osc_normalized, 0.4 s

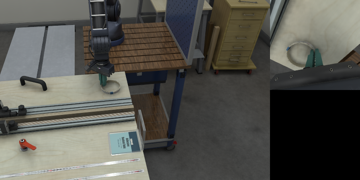R 219 452 33, 0 0 -100, 76 -65 0, 4. Camera 258 1503 888, -14 -74 -65, -99 16 3

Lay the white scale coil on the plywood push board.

[0.002, -0.004, -0.005, 0.000, 0.000, 0.000, 0.67]
